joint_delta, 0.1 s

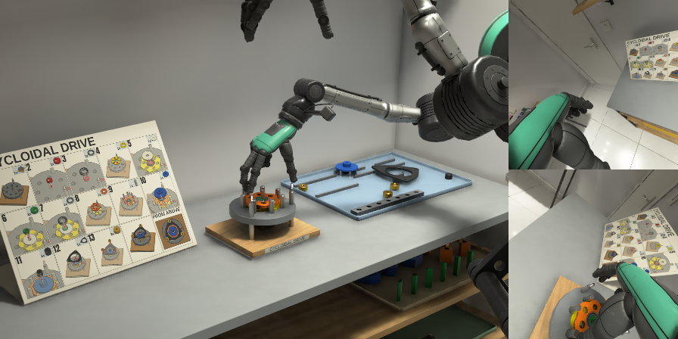R joints 28 41 -16 96 54 -72 -13, 542 -275 949, 1 0 -100, 87 49 1, 96, tips 15 -12 123, 24 106 124, 6 106 125, -10 40 66, -21 39 59. L joints 98 27 -38 79 52 -115 30, 540 188 1366, 0 1 -100, -100 0 0, 96, tips 15 12 123, 21 -106 124, 4 -106 125, -13 -107 122, -28 -104 102. Torso joints 328. Base. Camera 624 1385 1572, -2 -94 -34, -100 3 0

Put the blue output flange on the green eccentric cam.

R494505505505504500499500t500504501i500496500m500498500r500500500l500500500 B500500500
